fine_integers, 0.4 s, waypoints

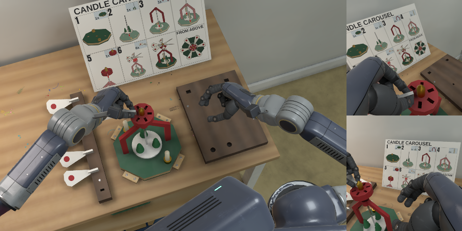R 430 -163 266, 10 67 -74, 99 0 14, 29, tips 15 25 124, 24 69 125, 6 69 125, -10 40 66, -21 39 59. L 512 29 230, -13 -50 -85, -94 33 -5, 0, tips 16 -39 125, 16 -56 126, 6 -44 68, -10 -42 60, -21 -40 54. Base. Camera -37 88 1307, 42 -14 -90, -32 -95 -1
43038,-16251,26556,-17893,-18796,-8289,2945,1511,2457,12426,2406,6901,12549,611,6903,12490,-961,4019,6583,-2092,3854,5906,51172,2886,22988,15376,-21984,4897,0,1613,-3865,12461,1623,-5557,12568,638,-4369,6758,-969,-4196,5955,-2110,-4002,5406,0,0,0

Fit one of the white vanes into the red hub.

43052,-16226,26557,-17887,-18777,-8231,2912,1531,2470,12428,2399,6871,12541,609,6908,12487,-966,4009,6584,-2077,3844,5823,52416,2434,22912,11830,-23535,3938,0,1649,-4477,12280,1711,-4932,12388,636,-4391,6697,-980,-4203,5902,-2072,-3998,5416,49,49,2
